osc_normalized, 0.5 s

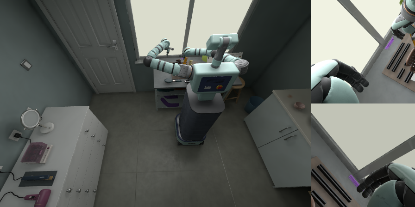R 579 120 985, 12 -7 -99, 99 2 12, 29, tips 12 19 104, 17 60 106, 4 60 105. L 474 329 1123, 0 0 -100, -97 26 0, 37, tips 13 -14 104, 18 -64 106, 4 -65 105. Base. Camera -789 454 1996, 57 2 -82, -2 -100 -4

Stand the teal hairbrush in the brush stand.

[-0.018, 0.006, 0.116, 0.000, 0.000, 0.000, 0.28, 0.000, 0.000, 0.000, 0.000, 0.000, 0.000, 0.000, 0.000, 0.000, -0.112, -0.087, -0.231, -0.109, 0.055, -0.027, 0.06, 0.000, 0.000, 0.000, 0.000, 0.000, 0.000, 0.000, 0.000, 0.000, 0.000, 0.000, 0.000]
